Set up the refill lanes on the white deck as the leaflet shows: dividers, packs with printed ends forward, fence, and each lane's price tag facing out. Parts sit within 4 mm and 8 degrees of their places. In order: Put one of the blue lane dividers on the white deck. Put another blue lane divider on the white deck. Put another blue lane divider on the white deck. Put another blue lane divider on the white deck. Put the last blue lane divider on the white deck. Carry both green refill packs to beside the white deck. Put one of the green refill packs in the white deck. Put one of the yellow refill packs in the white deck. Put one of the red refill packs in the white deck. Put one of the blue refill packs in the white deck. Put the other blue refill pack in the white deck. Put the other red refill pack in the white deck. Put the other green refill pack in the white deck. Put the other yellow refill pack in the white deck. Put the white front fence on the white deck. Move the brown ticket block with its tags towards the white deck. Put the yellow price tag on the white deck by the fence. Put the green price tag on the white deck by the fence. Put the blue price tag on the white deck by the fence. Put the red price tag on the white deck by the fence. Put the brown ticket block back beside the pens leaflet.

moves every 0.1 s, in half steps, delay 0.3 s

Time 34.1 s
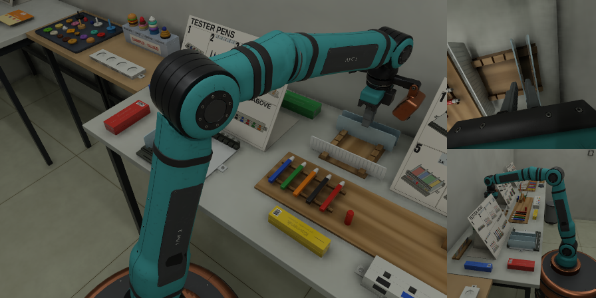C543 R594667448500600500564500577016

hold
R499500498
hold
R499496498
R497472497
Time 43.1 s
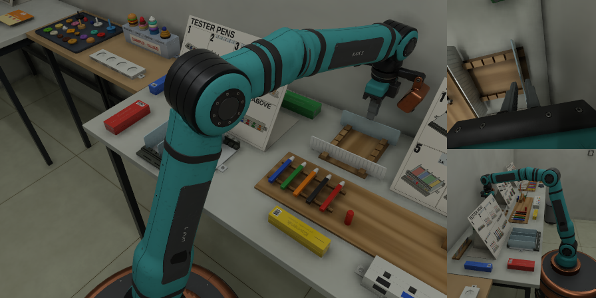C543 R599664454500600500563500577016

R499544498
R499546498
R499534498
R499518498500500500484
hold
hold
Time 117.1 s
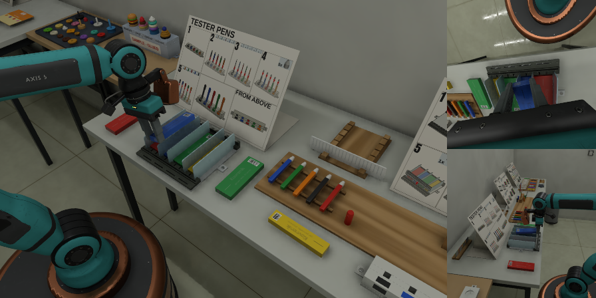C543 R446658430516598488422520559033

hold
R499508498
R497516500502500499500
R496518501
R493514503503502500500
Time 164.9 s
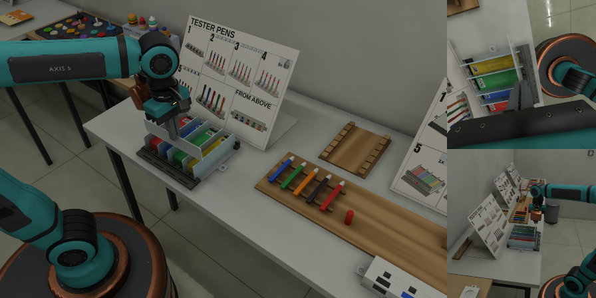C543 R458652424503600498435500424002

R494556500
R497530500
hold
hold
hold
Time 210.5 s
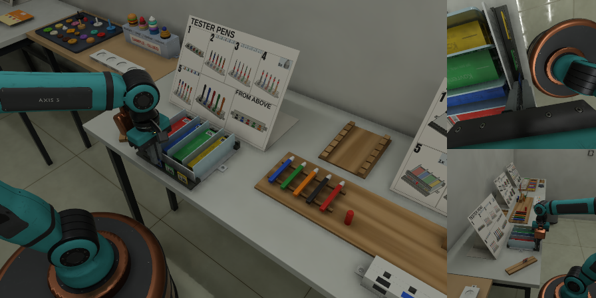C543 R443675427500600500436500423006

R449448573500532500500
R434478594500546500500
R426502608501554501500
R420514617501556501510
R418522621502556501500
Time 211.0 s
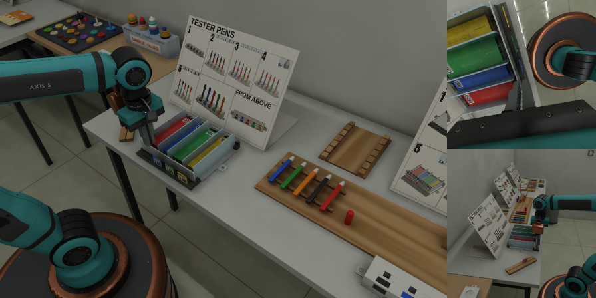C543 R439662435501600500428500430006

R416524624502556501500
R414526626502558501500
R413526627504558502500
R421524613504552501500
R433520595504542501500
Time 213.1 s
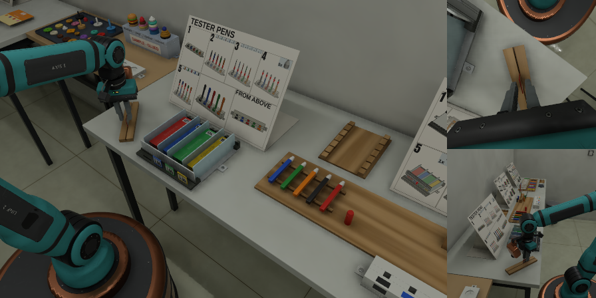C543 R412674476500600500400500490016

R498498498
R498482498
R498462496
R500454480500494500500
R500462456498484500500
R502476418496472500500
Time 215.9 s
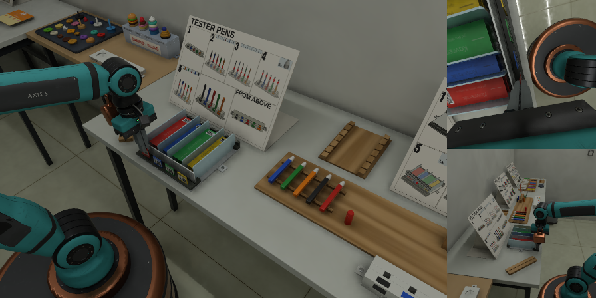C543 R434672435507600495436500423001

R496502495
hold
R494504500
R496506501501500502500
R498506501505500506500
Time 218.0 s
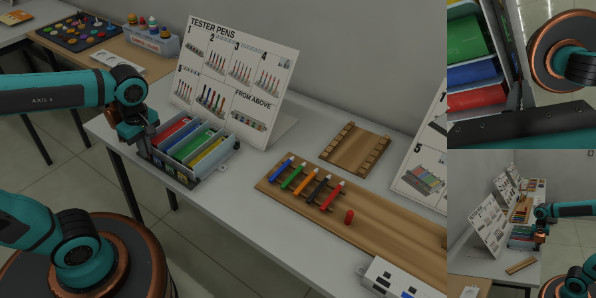C543 R435675435500600500436500424006

R479430528504510505500
R469450544515526511500
R457476561524544519500
R447502575530556524500
R439522588536564526500
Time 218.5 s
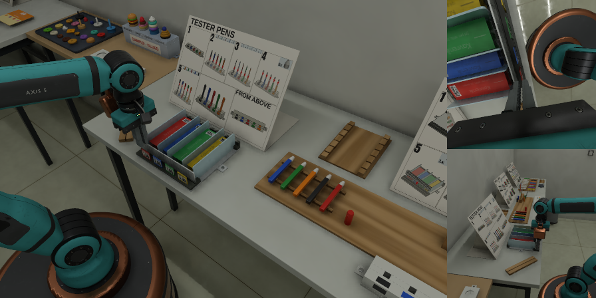C543 R433665437499600501434500425006

R435534597539566525500
R435538603541566522540
R435540604543566518540
R442536596542562515540
R451530580536552511521
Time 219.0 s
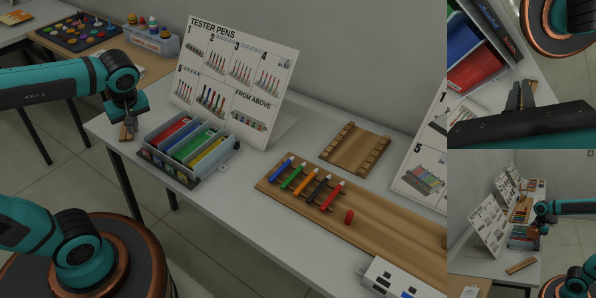C543 R423667452490597523411502454006

R463522560529540508500
R477514536
hold
hold
hold
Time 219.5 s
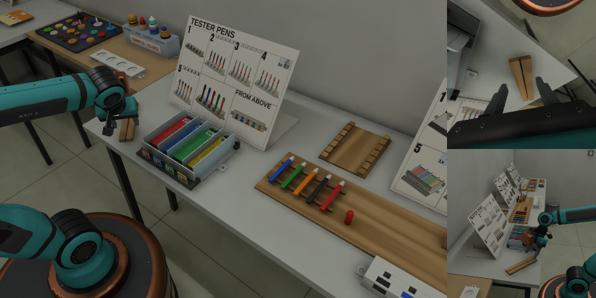C543 R413673468495588547401501488058

hold
R500514500
R500530500
R498542500
R498544502
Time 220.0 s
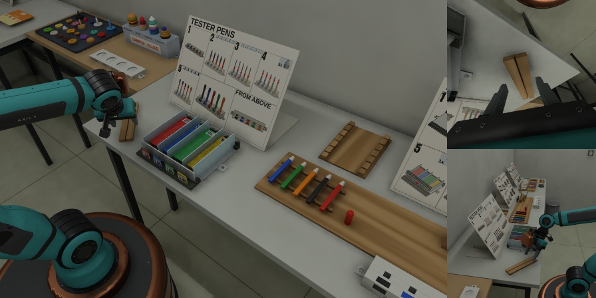C543 R412674469496587550400500491058

R498532500
R500518500500500500460
R500508500500500500460
R500502500500500500460
R500502500500500500490
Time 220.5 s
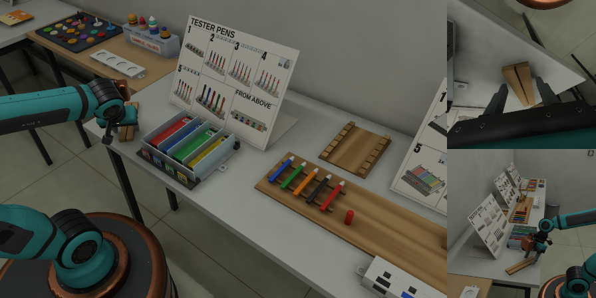C543 R412680469496587550400500491058

R500498502500500500490
R501480508500500500490
R504460518500504500500
R516452544500522500500
R526456569500542500500
R537468597500560500500
R543474616502568500500
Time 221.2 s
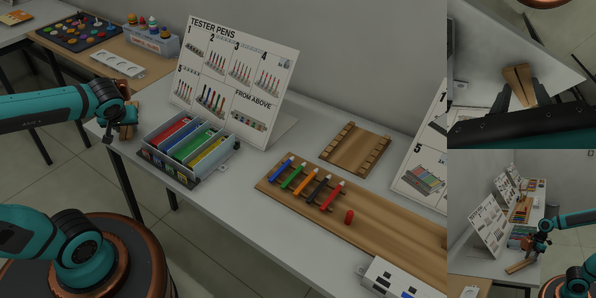C543 R413679470496587550400500491043

R546478633502572500500
R548480644504572499500
R548484651504568499500
R549490655504562499500
R547492655502558499500
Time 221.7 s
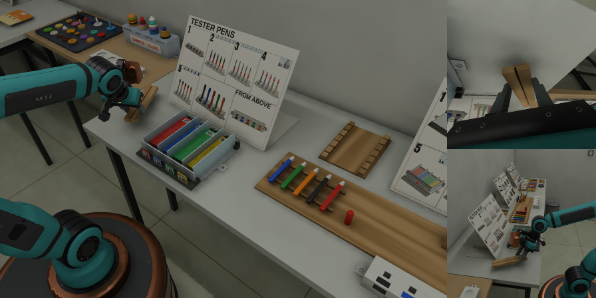C543 R419673487512587547403500526043

R547496653502556499500
R548496651502556499500
R553498650502556499500
R564500643501562499500
R578504630501570499500
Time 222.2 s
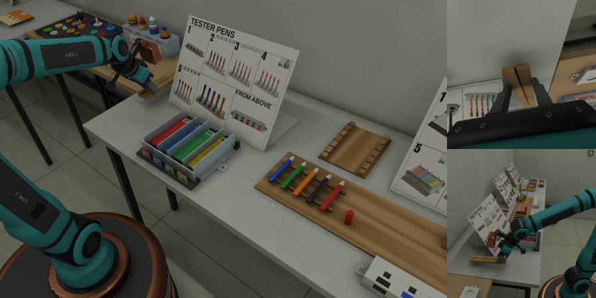C543 R429671515530587538422500562043

R591508614501578498500
R599510596501584498500
R606512582499588497500
R610512570499590497500
R610512555499590498500
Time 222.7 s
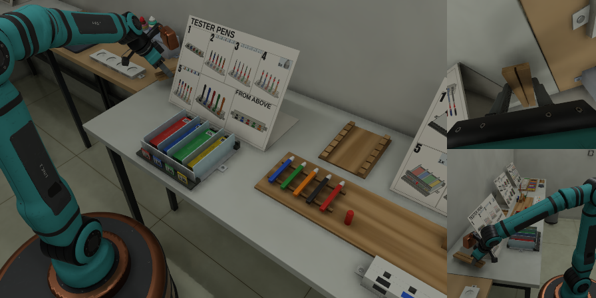C543 R441672542543587523454500589043

R610512539500592498500
R606510516500592498500
R600508498500590498500
R587506486500582498500
R570506481499572498500
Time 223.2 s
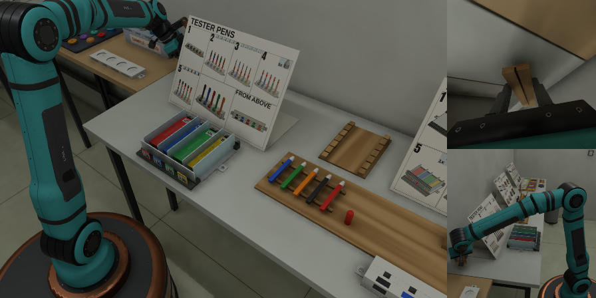C543 R461674555549587495510500599043

R549508483499554498500
R532514487
R520518493500516500500
R509524495
R505520496500502500500
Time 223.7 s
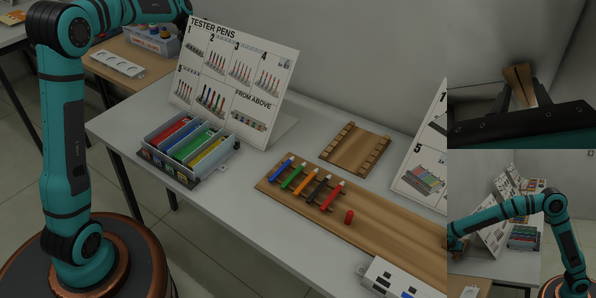C543 R477677554540587471559499581043

hold
hold
hold
R500500497500500500515
hold
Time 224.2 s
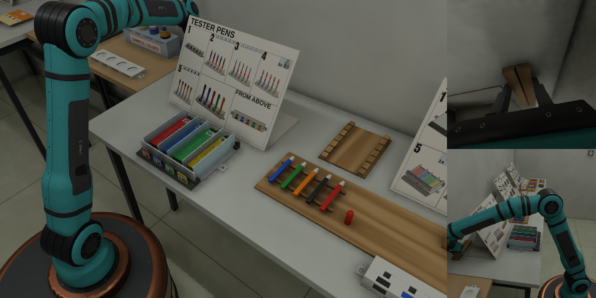C543 R480681554538587468564500577043

hold
hold
R499496498
R497476500
R496450498
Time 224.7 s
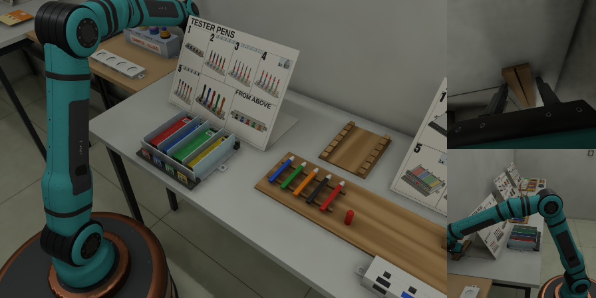C543 R480681554538587468564500577058

R484430500501488502500
R469426503501470504500
R448432509504448507500
R430440514504430509500
R417444512505418511500
R405446505506412511500
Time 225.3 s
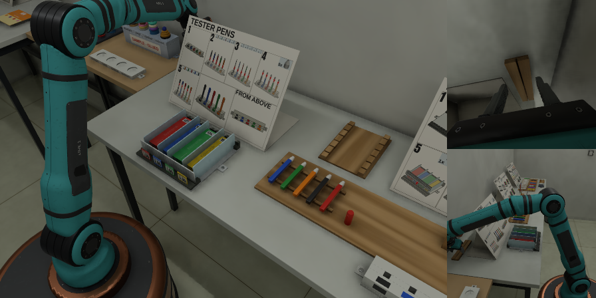C543 R478673554539587470561500579058

R393448492505416511500
R382448472503422510500
R373452451501432508500
R368456431500442508500
R371460413502450508500
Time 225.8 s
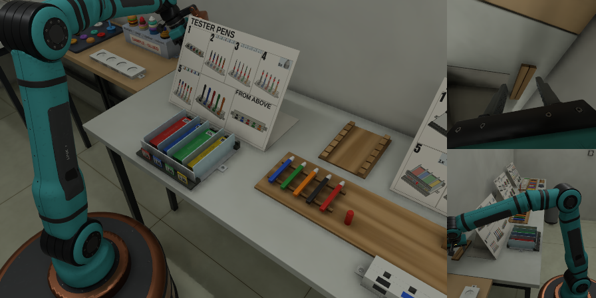C543 R463663556543590493515501599058

R379462399501454508500
R391464384501464506500
R406466372499476504500
R421470361
R436470352499496502540
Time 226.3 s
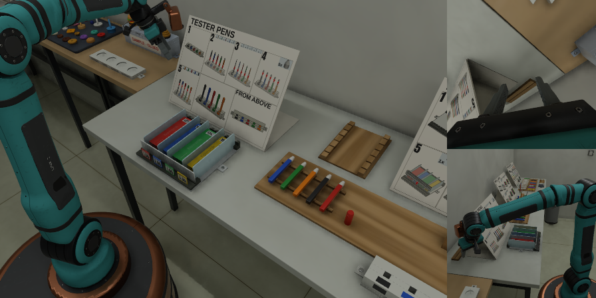C543 R439655544538592509476500597058

R446472347499498502540
R450472344499500502540
R450472344499500502529
R451474343
R451474344
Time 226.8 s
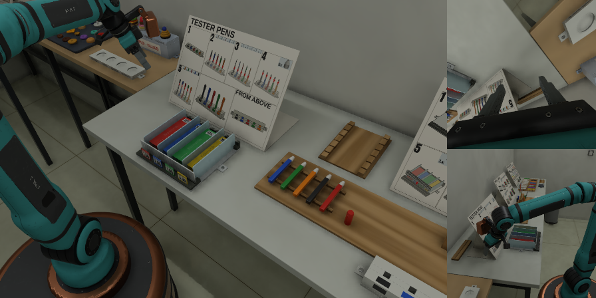C543 R424650519536592513466500594081

R452474346
R457476363
R465478385
R476486421
hold
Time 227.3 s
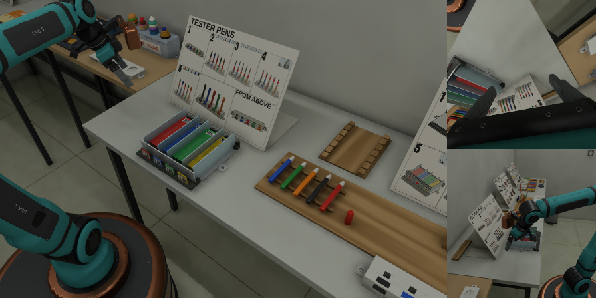C543 R415645490535593513466499594110

hold
hold
hold
R498498499
hold
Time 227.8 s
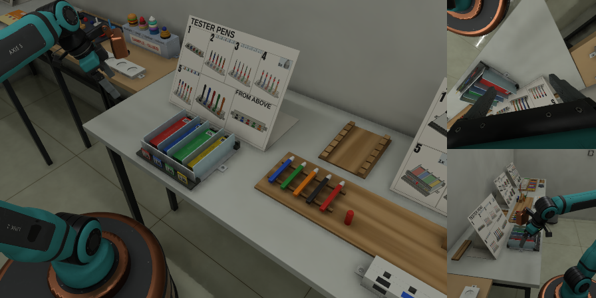C543 R411642475535593513466500594110

hold
hold
hold
hold
hold
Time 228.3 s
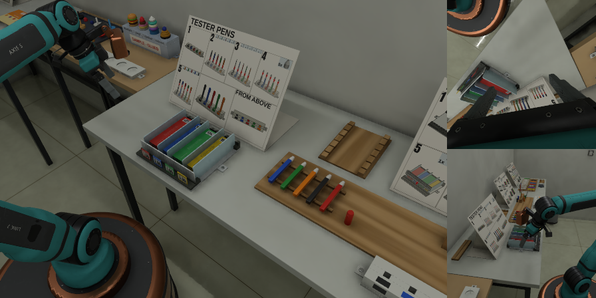C543 R411642475535593513466500594110

hold
hold
hold
hold
hold
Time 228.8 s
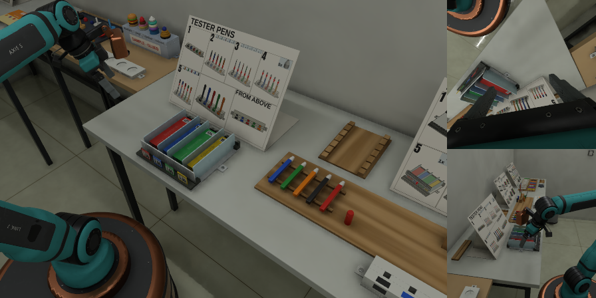C543 R411642475535593513466500594110

done
